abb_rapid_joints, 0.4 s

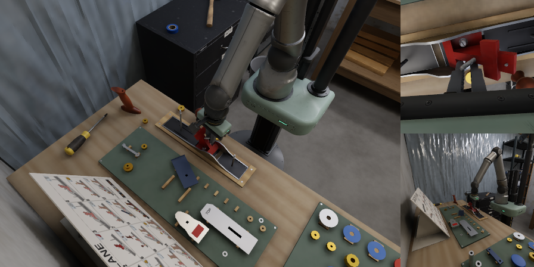R joints 2 18 -3 131 -4 32 4, 407 -43 872, -1 -5 -100, -10 -99 5, 10. Torso joints 482. Base. Camera 846 237 1639, -46 -34 -82, -62 78 3
MoveAbsJ [1.9,17.6,-3.2,131.1,-4.0,31.6,4.2], vmax, fine, tool0;
g_MoveTo 9.8;
Set_torso [481.8];
Set_base [0.0,0.0,0.0];

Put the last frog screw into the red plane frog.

MoveAbsJ [1.9,17.9,-3.2,131.1,-4.0,31.2,4.3], vmax, fine, tool0;
g_MoveTo 8.1;
Set_base [0.0,0.2,0.0];
